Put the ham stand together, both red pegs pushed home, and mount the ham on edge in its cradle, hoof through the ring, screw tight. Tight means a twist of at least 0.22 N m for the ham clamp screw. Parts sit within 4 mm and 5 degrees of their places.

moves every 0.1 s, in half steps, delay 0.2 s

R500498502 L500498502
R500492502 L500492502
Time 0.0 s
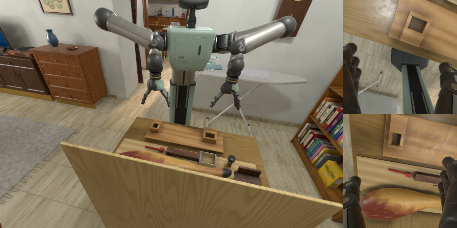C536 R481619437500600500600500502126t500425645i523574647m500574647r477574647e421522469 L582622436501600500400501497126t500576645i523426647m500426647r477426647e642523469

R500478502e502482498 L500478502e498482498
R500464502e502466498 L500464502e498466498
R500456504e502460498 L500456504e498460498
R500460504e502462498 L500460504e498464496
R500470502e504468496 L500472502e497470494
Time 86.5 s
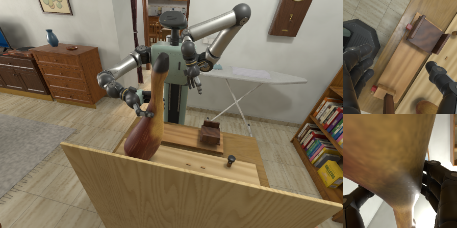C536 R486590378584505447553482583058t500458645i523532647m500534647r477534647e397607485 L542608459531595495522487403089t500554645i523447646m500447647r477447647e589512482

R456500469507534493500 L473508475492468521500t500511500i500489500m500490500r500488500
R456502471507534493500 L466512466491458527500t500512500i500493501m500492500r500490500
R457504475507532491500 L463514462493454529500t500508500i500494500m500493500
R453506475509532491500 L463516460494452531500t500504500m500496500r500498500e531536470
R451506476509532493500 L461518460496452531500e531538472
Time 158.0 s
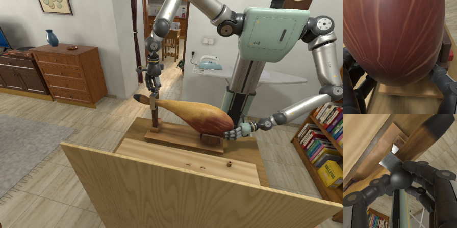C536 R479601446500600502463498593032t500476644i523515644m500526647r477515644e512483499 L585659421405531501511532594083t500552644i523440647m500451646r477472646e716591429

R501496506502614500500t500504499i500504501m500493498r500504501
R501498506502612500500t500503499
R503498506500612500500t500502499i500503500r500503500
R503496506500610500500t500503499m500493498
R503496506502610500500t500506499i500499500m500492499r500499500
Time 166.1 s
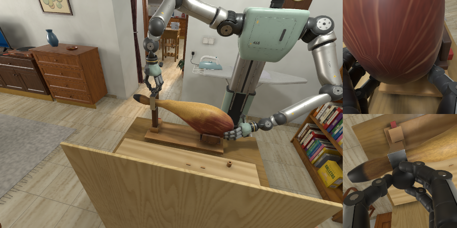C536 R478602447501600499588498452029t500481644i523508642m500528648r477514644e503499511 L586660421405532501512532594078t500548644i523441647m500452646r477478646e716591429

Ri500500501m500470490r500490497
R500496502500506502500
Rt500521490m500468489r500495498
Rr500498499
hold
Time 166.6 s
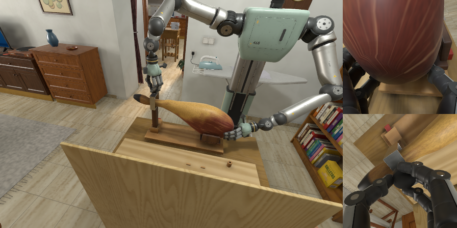C536 R478602447501600498571498430029t500482643i523505642m500529648r477508643e503501513 L586660421405532502512531594078t500548644i523440647m500452646r477478646e716591429

R500496504500506500500
R499496506500524500500
R499496506500542502500
R498496504500532502500
R498496504500514502500
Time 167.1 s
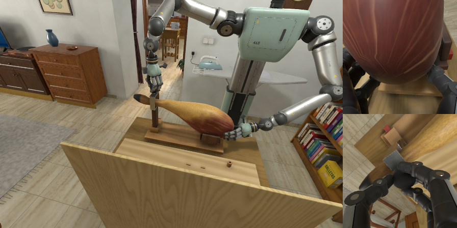C536 R478602447502600498566498425029t500483643i523505642m500529648r477509643e503501513 L586660421405532502512531594078t500548644i523440647m500452646r477478646e716591429

hold
hold
Rt500511496i500502501m500483496r500498500 L495502505t500485499i500510501m500510500r500501500
R498494504t500501500i500501500m500499500r500499500 Lt500499500i500500501m500500501r500501500
Rt500499500m500501500r500501500 Lt500501500i500499500m500499500r500499500
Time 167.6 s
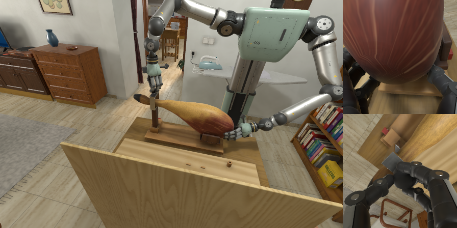C536 R478602447501600498556498417029t500483643i523504642m500530648r477510643e502502514 L585660421405532502512531594078t500548644i523440647m500452646r477478646e716591429

R498496502i500501500 Lt500502500r500498500
Rt500499500i500501500m500499500r500500499 Lm500500499
Rt500498500i500502500m500499500r500500499 Lt500501500i500500501m500499500r500498500
Rt500495500i500507501m500502499r500504500 Lt500504500i500496500m500496500r500493500
Rt500490501i500520503m500504498r500514501 Lt500508500i500493500m500492500r500484500
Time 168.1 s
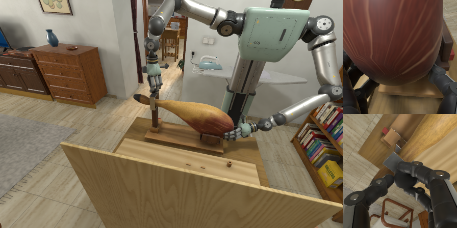C536 R478602447501600498555498416034t500482644i523505642m500534649r477513644e502502514 L585660421405531501511532594083t500550644i523437646m500449646r477477646e715592430

Rt500487501i500524504m500506498r500520502 Lt500512500i500488499m500488500r500476500
Rt500485501i500533504m500508498r500525502 Lt500512500i500492500m500489500r500469499
Rt500487501i500534503m500508498r500528501 Lt500509501m500492500r500473499
Ri500536499m500506498r500523499 Lm500497500r500483500
R504494502500500500500i500510500m500501500r500505500 L510502501t500507500m500500501r500492501
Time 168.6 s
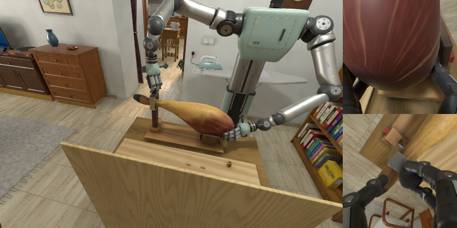C536 R477602449500600499554499416055t500470645i523521644m500543647r477529645e502502514 L584660421405531501511532594104t500560644i523425646m500438646r477454646e715592430

R502486504t500497500i500496501m500496501r500494501 L516500502i500501500m500502500
R503474508i500489501m500494501r500491501 L529496503e519490494
R505462509r500493501 L543490503t500504499e533484492
R508448515i500495500m500496500 L559482501t500501500e548478494
R511438521m500497500e510470519 L570478500t500498500
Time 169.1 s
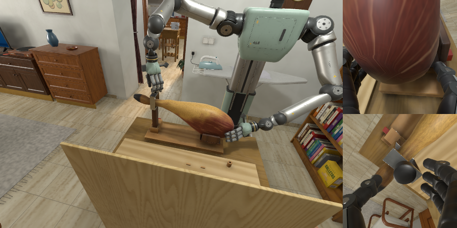C536 R477599448500600498554498416065t500461645i523543646m500544647r477542646e503501515 L587659421405531501511532594112t500566645i523426647m500436647r477436647e718591429

R511438527m500496500e518450518 L572476499
R509446529e524444513 L567478502i500501500
R507462521m500498500e519456506 L551482502i500502500
R503480512e512474499 L530490500i500502500
R501492506 L514494500i500502500
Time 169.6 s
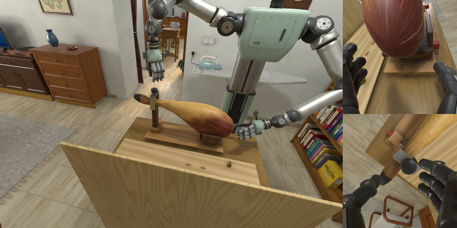C536 R479584454500600498554498416060t500461645i523538646m500538647r477538647e507490522 L606653421405531500511532594111t500565645i523427647m500437646r477436647e736583429

L504498502i500502500
Li500503500
hold
Li500503500
hold
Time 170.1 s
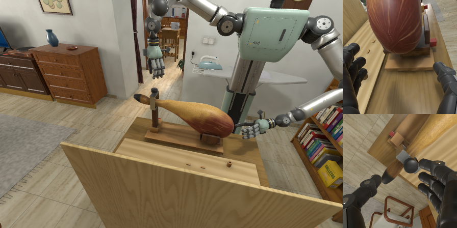C536 R479583455500600498554498416060t500461645i523538646m500538647r477538647e508489522 L608653421405531501511532594111t500565645i523430647m500437646r477436647e737582429

L502500500i500503500
R504498502 L502504498
Li500503500
hold
hold
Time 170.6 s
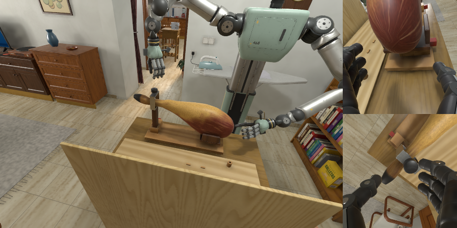C536 R480582455500600498554498416060t500461645i523538646m500538647r477538647e508489522 L608653421405531501511532594111t500565645i523435647m500437646r477436647e737582429

hold
hold
hold
hold
hold
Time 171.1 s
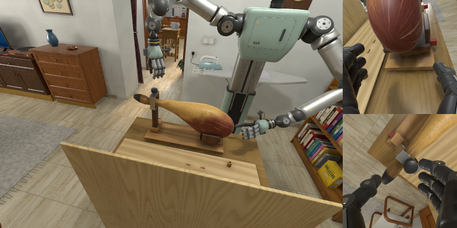C536 R480582455500600498554498416060t500461645i523538646m500538647r477538647e508489522 L608653421405531501511532594111t500565645i523437647m500437646r477436647e737582429

hold
hold
hold
hold
hold
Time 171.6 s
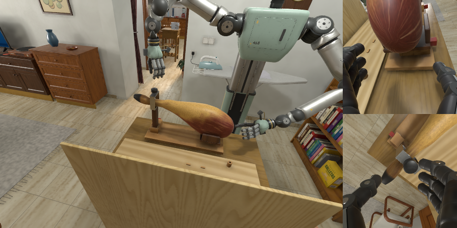C536 R480582455500600498554498416060t500461645i523538646m500538647r477538647e508489522 L608653421405531501511532594111t500565645i523437647m500437646r477436647e737582429

done
